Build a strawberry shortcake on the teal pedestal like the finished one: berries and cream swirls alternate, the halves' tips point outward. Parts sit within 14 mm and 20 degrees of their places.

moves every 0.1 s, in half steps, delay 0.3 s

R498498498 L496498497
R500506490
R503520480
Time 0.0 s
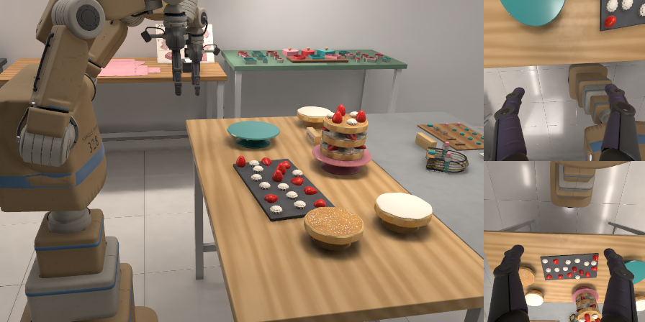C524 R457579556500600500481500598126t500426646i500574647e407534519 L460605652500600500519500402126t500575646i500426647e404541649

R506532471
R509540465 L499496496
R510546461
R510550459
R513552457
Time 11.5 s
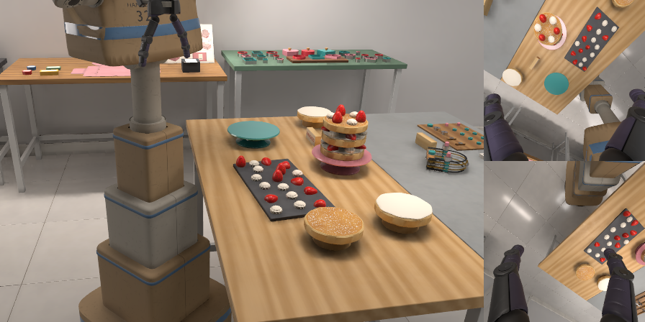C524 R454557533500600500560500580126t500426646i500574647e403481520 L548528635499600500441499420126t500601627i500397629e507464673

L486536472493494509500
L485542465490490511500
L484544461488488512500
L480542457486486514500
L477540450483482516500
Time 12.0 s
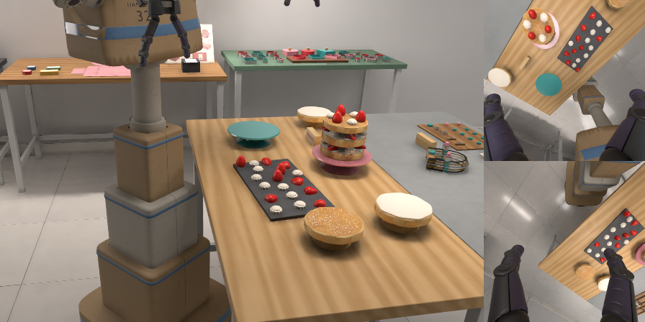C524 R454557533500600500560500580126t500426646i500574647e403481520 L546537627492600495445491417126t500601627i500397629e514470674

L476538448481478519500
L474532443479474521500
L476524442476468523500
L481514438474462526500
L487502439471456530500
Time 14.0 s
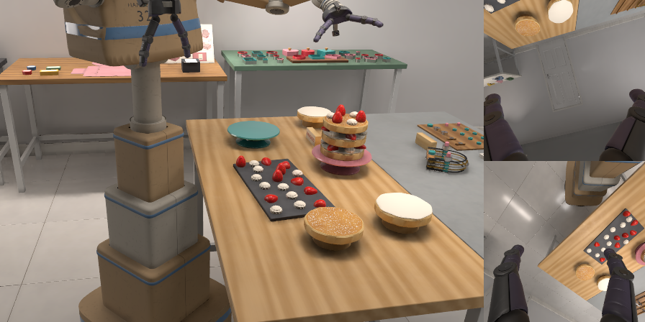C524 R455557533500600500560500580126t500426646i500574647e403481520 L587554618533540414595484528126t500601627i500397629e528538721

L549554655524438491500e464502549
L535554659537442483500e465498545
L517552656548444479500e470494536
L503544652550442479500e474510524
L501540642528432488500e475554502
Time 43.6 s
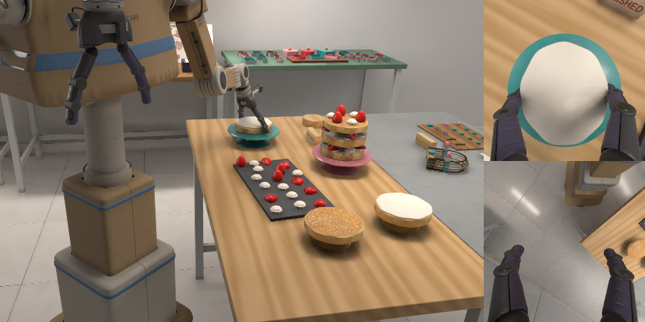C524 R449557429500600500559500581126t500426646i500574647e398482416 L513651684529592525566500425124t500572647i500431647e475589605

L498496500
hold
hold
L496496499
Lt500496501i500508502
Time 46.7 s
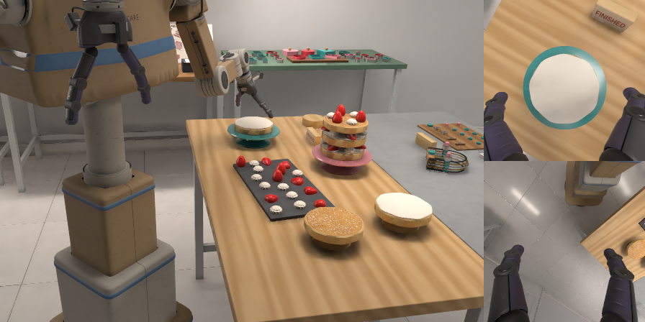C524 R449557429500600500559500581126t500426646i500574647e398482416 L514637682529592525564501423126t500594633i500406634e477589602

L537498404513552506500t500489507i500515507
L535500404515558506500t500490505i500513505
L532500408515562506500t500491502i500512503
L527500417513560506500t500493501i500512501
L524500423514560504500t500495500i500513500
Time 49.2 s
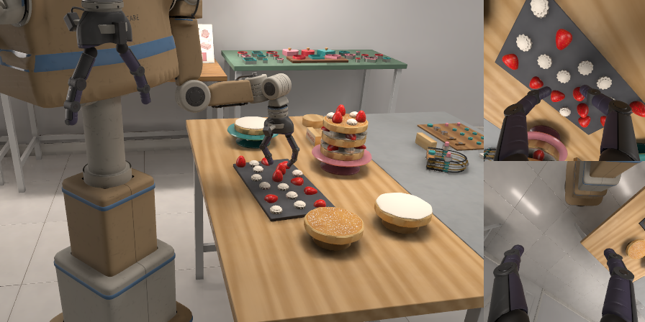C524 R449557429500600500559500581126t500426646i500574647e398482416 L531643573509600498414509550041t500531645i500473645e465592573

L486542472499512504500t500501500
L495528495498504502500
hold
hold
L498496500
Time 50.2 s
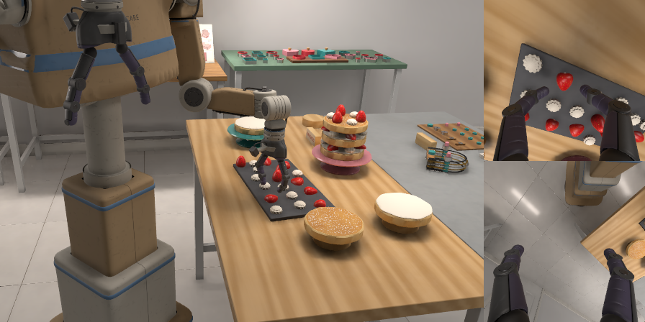C524 R449557429500600500559500581126t500426646i500574647e398482416 L525654556501600500435500576050t500534646i500467646e468592580

L498518502
L498508500
L498502500500500500500
hold
hold
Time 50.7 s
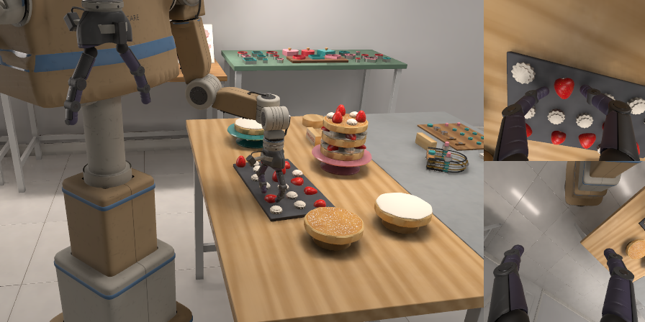C524 R449557429500600500559500581126t500426646i500574647e398482416 L525661557501600500444500583050t500534646i500467646e472592588

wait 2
L498498502
L498500502
L498502502
hold
L500500502
L500500502
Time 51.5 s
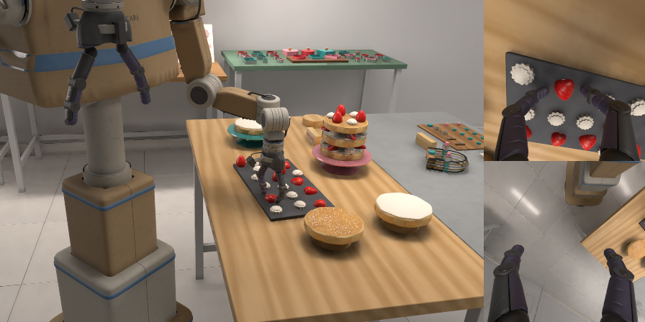C524 R449557429500600500559500581126t500426646i500574647e398482416 L525662557500600500443500582050t500534646i500467646e473592588

L498502500
L498502500
L498498502
Li500499501
hold
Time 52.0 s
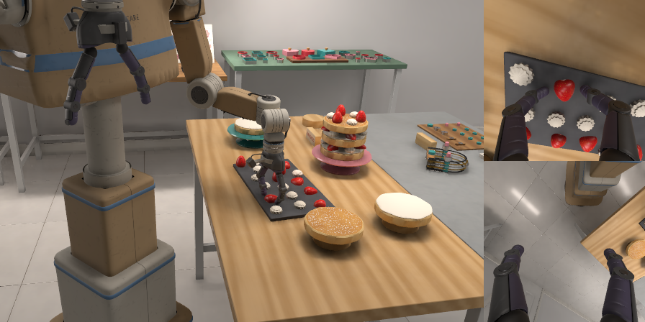C524 R449557429500600500559500581126t500426646i500574647e398482416 L525663557501600500444500583050t500534646i500468646e473592589

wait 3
L498498502500500502500t500498500i500502500
Lt500495500i500505500
L498500502
Lt500495500
Lt500495500i500505500
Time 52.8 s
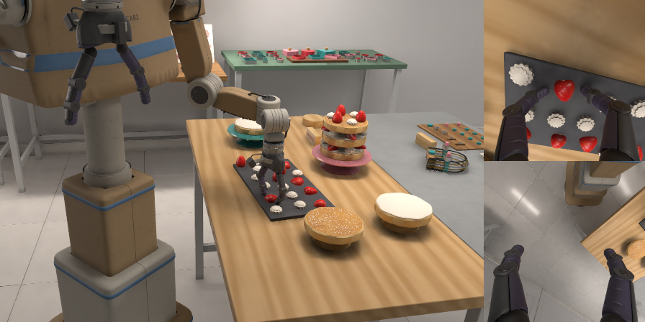C524 R449557429500600500559500581126t500426646i500574647e398482416 L525662557500600500444500583049t500533646i500467647e473592589

Lt500495500
Lt500495500i500505500
Lt500495500i500505500
Lt500495500i500505500
Lt500495500i500501500
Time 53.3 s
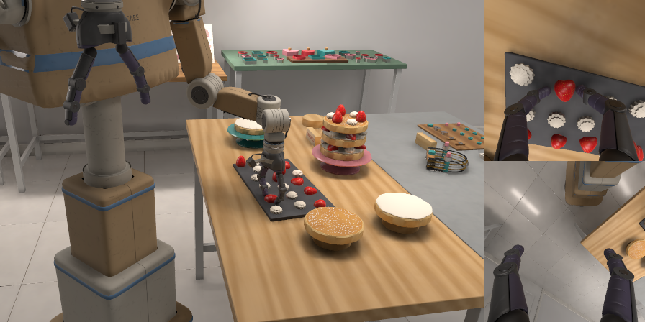C524 R449557429500600500559500581126t500426646i500574647e398482416 L525662556500600500444500583038t500525646i500471647e473592588

Lt500495500i500499500
Lt500495500
L498500502t500498499i500503499
Lt500498499i500507499
hold
L498496500t500497499
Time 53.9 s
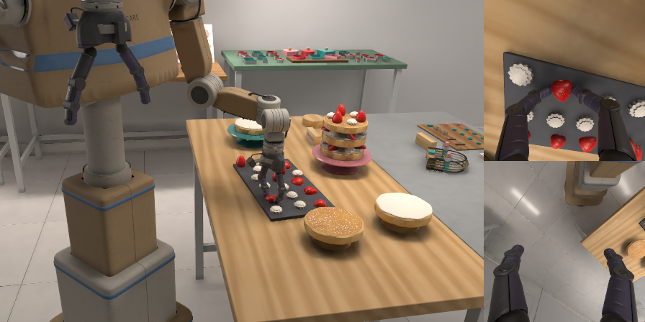C524 R449557429500600500559500581126t500426646i500574647e398482416 L525662557500600500443500583031t500519646i500472647e473592588

L498484502
L500466502500498500500t500496499
L503446507498492498500
L507434519499486496500
L518428551499472494500
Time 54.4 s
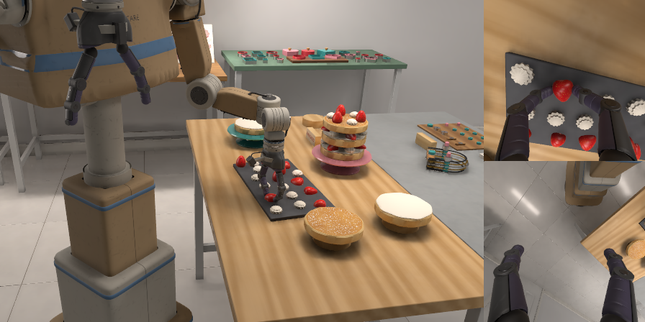C524 R449557429500600500559500581126t500426646i500574647e398482416 L525660557500600500443500582029t500520646i500474646e472592587

L530430581499458492500
L537444605497446491500
L539460613498438490500
L531468616498434488500
L521474616498432486500
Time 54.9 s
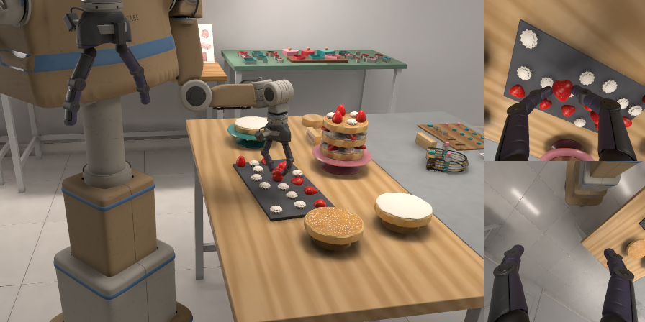C524 R449557429500600500559500581126t500426646i500574647e398482416 L530644569505600498425505566028t500519646i500474647e467591571

L510480609498434488500
L502480604498432490500
L495482598497432491500e510502528
L489484599497432493500e512502530
L483486597497434495500e509502534
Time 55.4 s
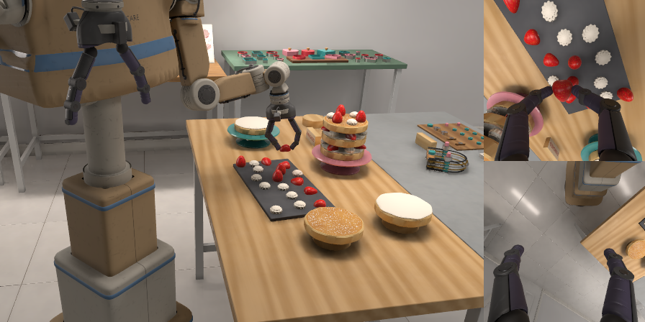C524 R449557429500600500559500581126t500426646i500574647e398482416 L536637602517599501401517503028t500519646i500474647e471591575

L478486594498434498500
L471488595496432499500
L468488592494434501500
L462488593493434503500
L457490595493434505500
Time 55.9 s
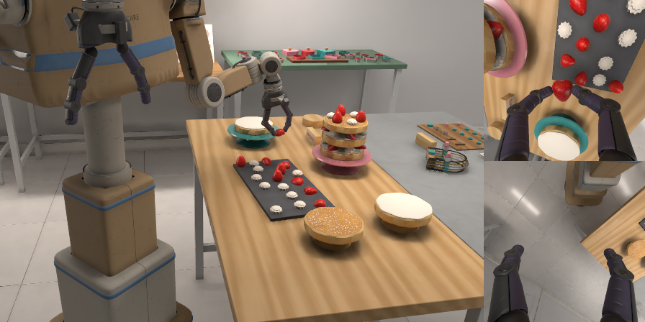C524 R449557429500600500559500581126t500426646i500574647e398481416 L532634626517598508417519448028t500519646i500474647e473591582

L451492596493434505500
L445492597491434507500
L436494600491436507500
L430496603491438507500
L428506598491446507500
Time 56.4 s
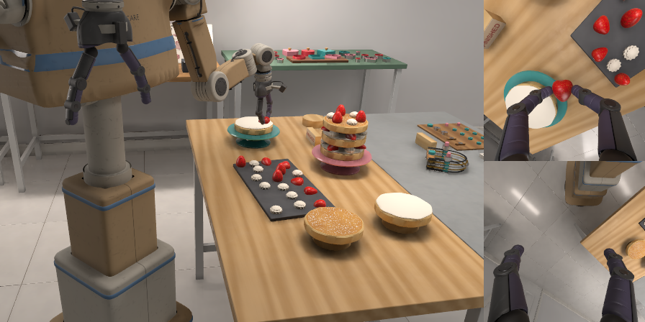C524 R449557429500600500559500581126t500426646i500574647e398482416 L519632655507599507469509405028t500519646i500474647e476590599

L432516587493458505500
L450528561495472503500
L470540536498484502500
L486542514502494500500
L493534503502498500500
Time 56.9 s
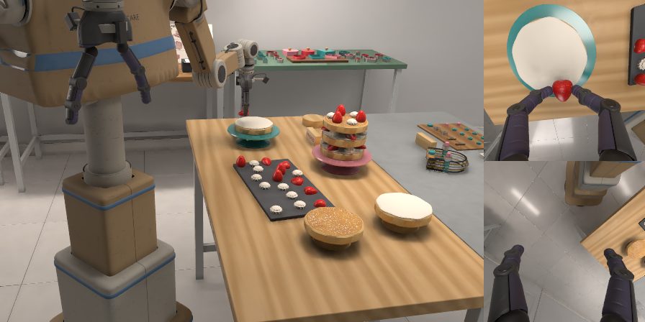C524 R449557429500600500559500581126t500426646i500574647e398482416 L502636679500600499515499401028t500519646i500474647e473584619

L496518497
hold
L498498500
hold
Lt500498499i500504499
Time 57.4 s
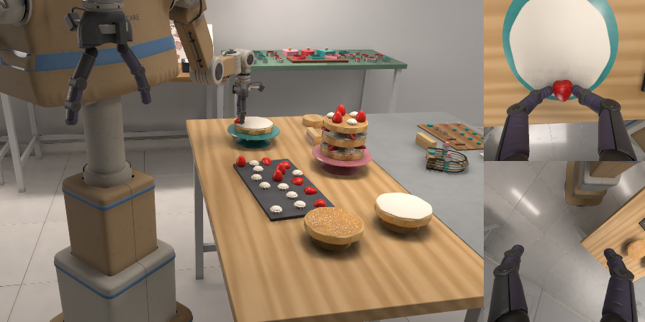C524 R449557429500600500559500581126t500426646i500574647e398482416 L500644681499600500518500402028t500519646i500474647e471584620

Lt500499500i500501500
Lt500501500i500499500
Lt500503500i500497500
Lt500505500i500495500
Lt500514500i500490500
Lt500512500i500494500
Lt500508500i500497500
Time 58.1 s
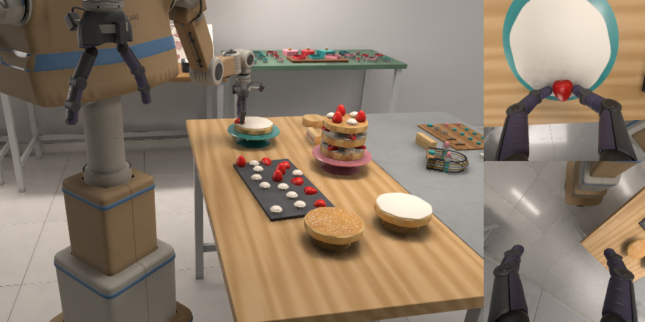C524 R449557429500600500559500581126t500426646i500574647e398482416 L501644681500600500518500402034t500522646i500472647e471584620

hold
Li500501500
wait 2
L498494500
L498480500
L498466500
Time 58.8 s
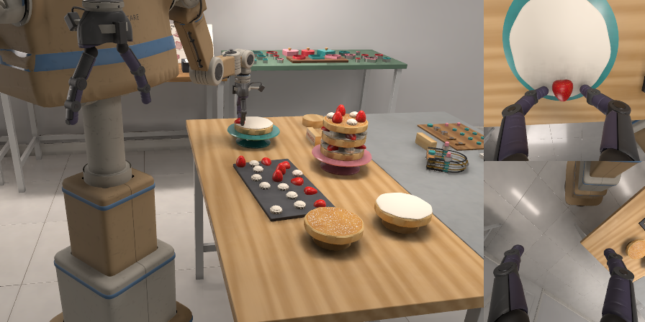C524 R449557429500600500559500581126t500426646i500574647e398482416 L501644681500600500518500402050t500533646i500466647e471584620

L507452495
L522444487498498502500
L555452472
L587466461495496503500
L603484449493494505500
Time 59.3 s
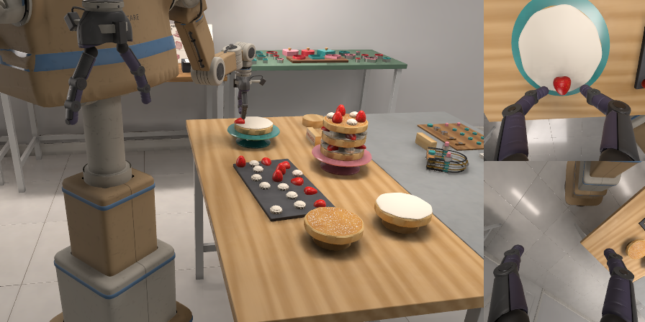C524 R449557429500600500559500581126t500426646i500574647e398482416 L503635679499600499518500402050t500533646i500467647e474583620

L606496439495492505500
L594508425495492505500
L578516411495492507500
L562524396497492508500
L547528388499494508500
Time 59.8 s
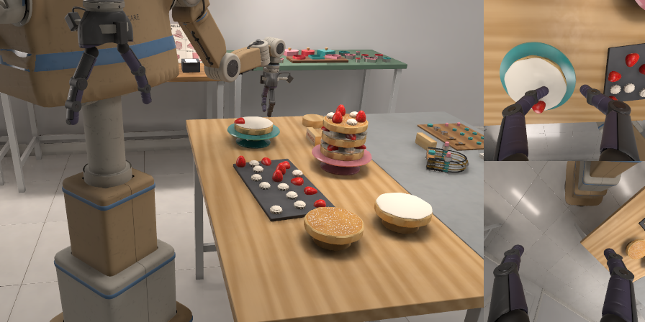C524 R449557429500600500559500581126t500426646i500574647e398482416 L530632665494600495524497403050t500533646i500467647e486579618

L528532383499494508500
L510536382499494508500
L503540389499494506500
L500542405501496504500
L497548437
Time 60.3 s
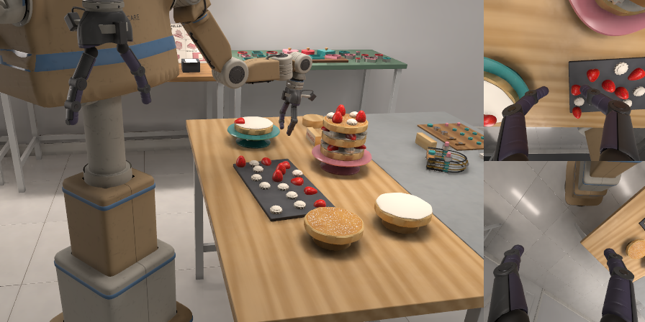C524 R449557429500600500559500581126t500426646i500574647e398482416 L541639638486599494530499405050t500533646i500467647e490581609

L497546469
L498528490498500500500
hold
hold
hold
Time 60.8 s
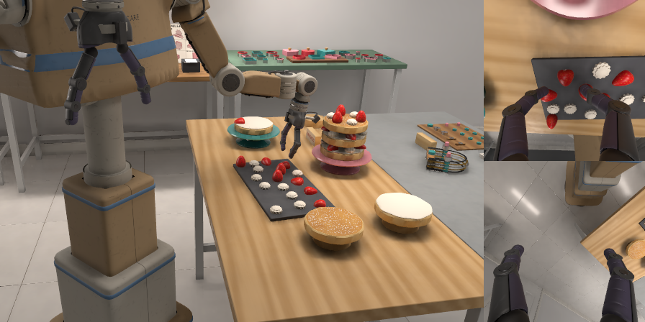C524 R449557429500600500559500581126t500426646i500574647e398481416 L542652619482598495532501405050t500533646i500467647e488585600

L496518499500498500500t500495500i500505500
L496540497500496500500
L496542499t500495500i500505500
L496534499t500495500i500505500
L498518500t500495500i500505500
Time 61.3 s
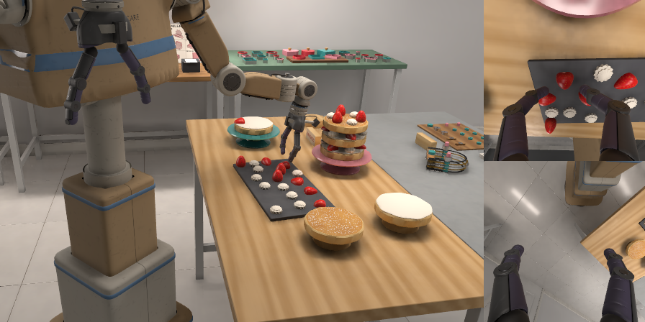C524 R449557429500600500559500581126t500426646i500574647e398481416 L542657619482598494533500406044t500530646i500469647e490584599

L498506500t500495500i500505500
Lt500495500i500505500
Lt500494500i500505500
Lt500494500i500505500
Lt500497499i500504499
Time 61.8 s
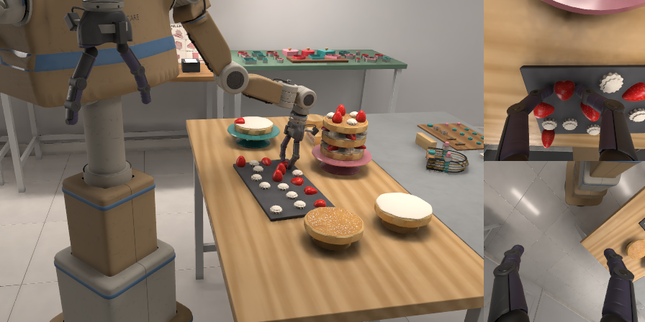C524 R449557429500600500559500581126t500426646i500574647e398481416 L542662619483598494534500406032t500524646i500475647e491583600

Lt500497498i500506498
Lt500496498i500508498
L496498499t500495499
L496484499
L496468499500502498500
L495450505501508496500
L492436515499518492500
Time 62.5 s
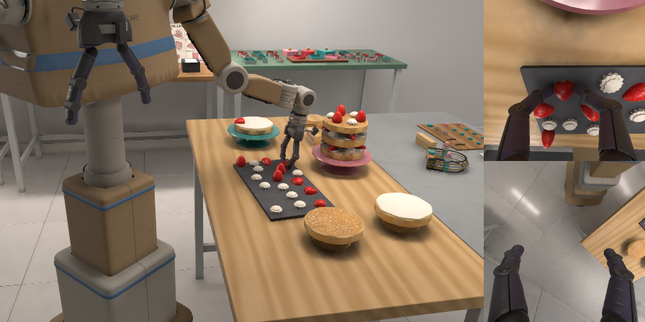C524 R449557429500600500559500581126t500426646i500574647e398482416 L542662619482598494534500406029t500521646i500476647e491583600

L484430536500534486500
L477430557503548480500
L471442568505558479500
L471454572509562479500
L473466569513562484500
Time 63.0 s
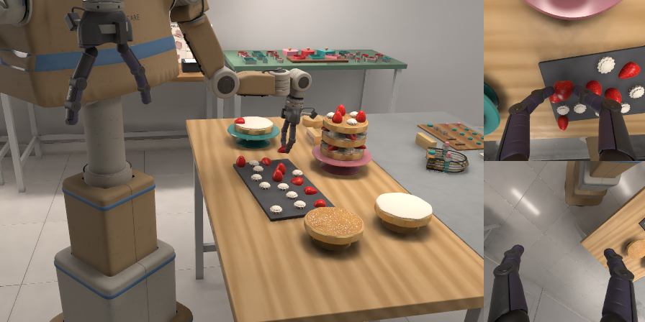C524 R449557429500600500559500581126t500426646i500574647e398481416 L539646627493600498510499401028t500521646i500477647e482588600

L475474569516564488500
L476478567518564491500
L476480567519564495500
L476482565518564499500
L478484565520564503500
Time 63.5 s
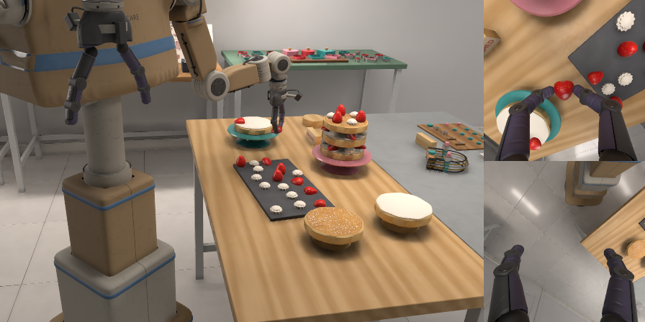C524 R449557429500600500559500581126t500426646i500574647e398482416 L534638644508599508459510410028t500521646i500477647e476590600

L475484569519564507500
L475486569517562511500
L477488569514562514500
L475488573511564518500
L472490581509564520500
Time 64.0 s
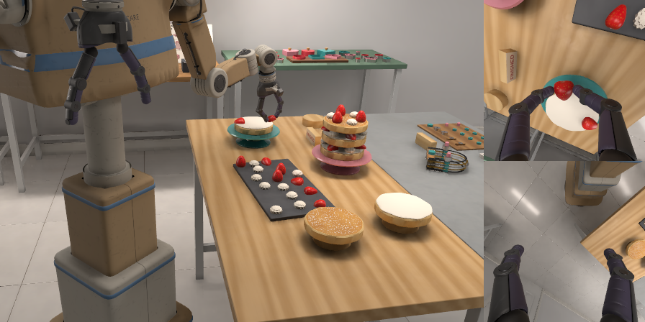C524 R449557429500600500559500581126t500426646i500574647e398482416 L527634665514597518412521457028t500521646i500477647e475588607

L473494583505562519500e499458587
L471502587504558517500
L471512587502552514500
L478526563500536510500
L486538536501522506500
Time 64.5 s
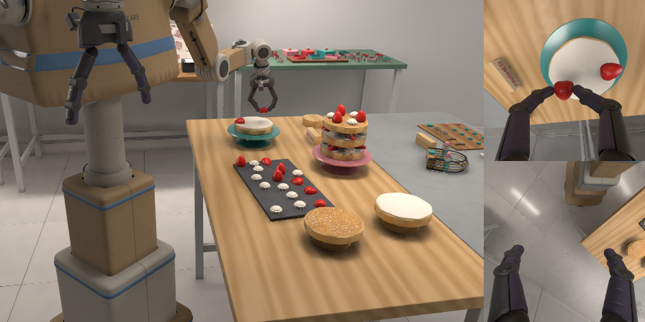C524 R449557429500600500559500581126t500426646i500574647e398482416 L520633687508598518401505516028t500521646i500477647e475578628

L492540515
L493532503
L496516499
L496504499502500500500
hold
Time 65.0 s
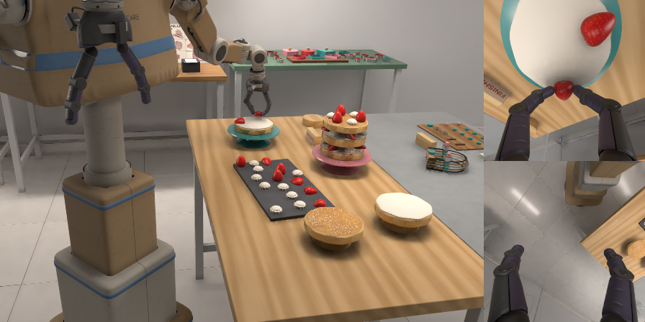C524 R449557429500600500559500581126t500426646i500574647e398482416 L517643697506598516406500534028t500521646i500477647e473569639

hold
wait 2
L498496498
L499496496
hold
hold
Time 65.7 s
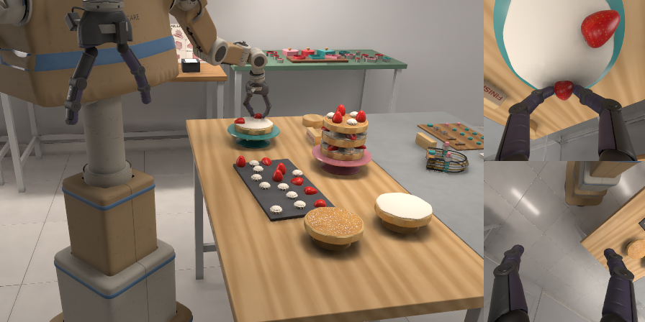C524 R449557429500600500559500581126t500426646i500574647e398482416 L517644697506598517406499534028t500521646i500477647e473569639

L498496500
hold
Lt500498499i500503499
Lt500499500i500501500
Lt500502500i500498500
Lt500504500i500496500
Lt500512500i500489500
Lt500512500i500491500
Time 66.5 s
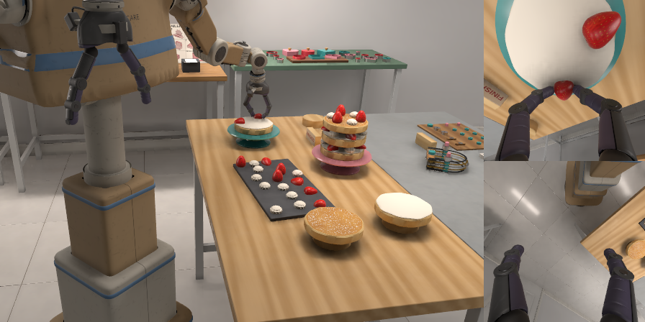C524 R449557429500600500559500581126t500426646i500574647e398482416 L517644696506598517406499534029t500522646i500476647e473570638

Lt500508500i500494500
Li500499500
hold
hold
hold
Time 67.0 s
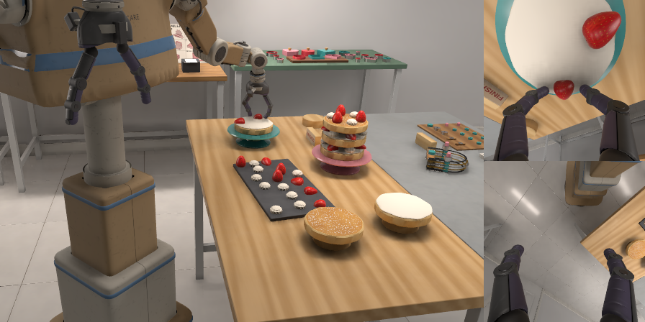C524 R449557429500600500559500581126t500426646i500574647e398482416 L517644696506598517406499534051t500534647i500467647e473570638

hold
L498488500
L498472500
L499456492498498498500
L503444480496494497500
L511446455497484495500
L522458418495474491500
L533474392490464488500
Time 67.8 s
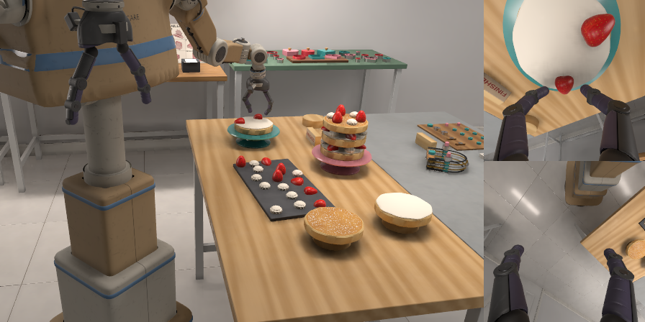C524 R449557429500600500559500581126t500426646i500574647e398482416 L518637695506598517406500533051t500534647i500467647e474571636

L536490380486456486500
L539502376484450485500
L539510376480446487500
L539514378477444488500
L538518380477444490500
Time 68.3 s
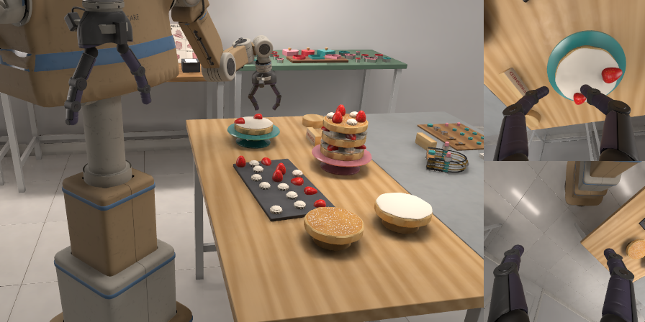C524 R449557429500600500559500581126t500426646i500574647e398482416 L526630670512598513401512502051t500534647i500467647e484584611

L538520382477444494500
L538522380474444496500
L538526382476448498500
L538530384480452501500
L533536388481458503500
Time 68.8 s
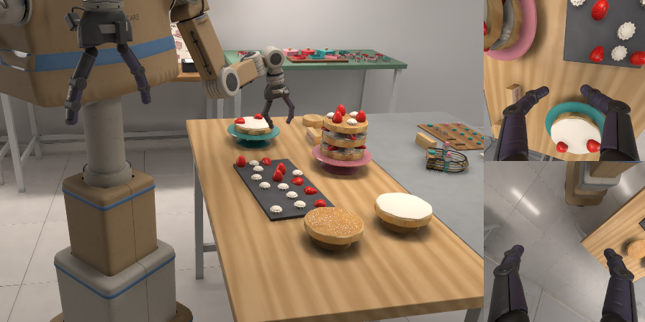C524 R449557429500600500559500581126t500426646i500574647e398481416 L538635637516599500415514448051t500534647i500467647e483589590

L530540397485468504500
L524544423490478502500
L513550455494488501500
L502540484496496499500
L499518496
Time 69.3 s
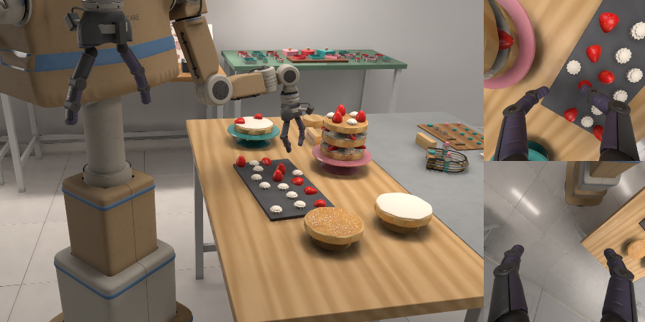C524 R449557429500600500559500581126t500426646i500574647e398481416 L548645607516598491441502419051t500534647i500467647e478590585

hold
L498496502500500498500
hold
hold
hold
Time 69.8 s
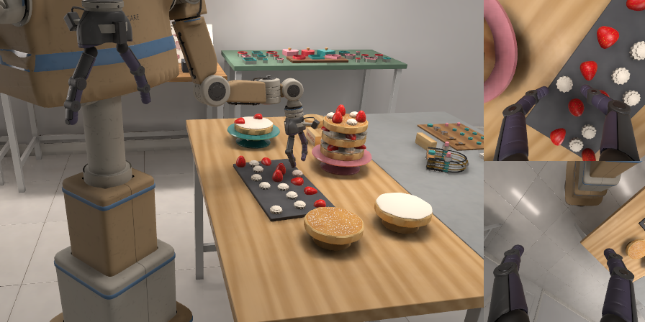C524 R449557429500600500559500581126t500426646i500574647e398481416 L549652603516598489444499417051t500534647i500467647e477590586

hold
L498498502
hold
L498496502
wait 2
L498520500t500494500i500505500
L498542500
L496544501t500494500i500506500
L498534502t500494500i500506500
